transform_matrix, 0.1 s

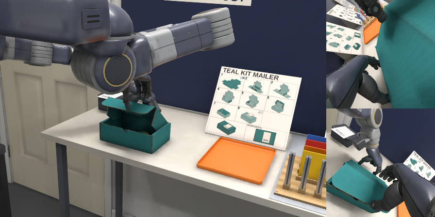R 485 -40 977, 14 0 -99, 99 0 14, 68, tips 15 5 124, 21 88 125, 4 89 125, -12 89 121, -26 87 110. L 619 0 859, 1 1 -100, -9 100 1, 80, tips 15 1 124, 23 -94 125, 6 -94 125, -10 -40 66, -22 -39 60. Base. Camera -469 -616 1344, 85 41 -33, 45 -89 5
right matrix: -0.003 0.990 0.144 0.485 1.000 0.003 0.000 -0.040 -0.001 0.144 -0.990 0.977; gripper: 0.068; thumb: 0.015 0.005 0.124; index: 0.021 0.088 0.125; middle: 0.004 0.089 0.125; ring: -0.012 0.089 0.121; little: -0.026 0.087 0.110
left matrix: -0.996 -0.094 0.010 0.619 -0.094 0.996 0.013 0.000 -0.011 0.012 -1.000 0.859; gripper: 0.080; thumb: 0.015 0.001 0.124; index: 0.023 -0.094 0.125; middle: 0.006 -0.094 0.125; ring: -0.010 -0.040 0.066; little: -0.022 -0.039 0.060
base: 0.000 0.000 0.000

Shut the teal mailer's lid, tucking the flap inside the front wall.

right matrix: -0.003 0.993 0.116 0.500 1.000 0.003 0.000 -0.039 0.000 0.116 -0.993 0.959; little: -0.027 0.090 0.109
left matrix: -0.996 -0.094 0.010 0.619 -0.093 0.996 0.013 0.000 -0.011 0.012 -1.000 0.859; little: -0.022 -0.040 0.059
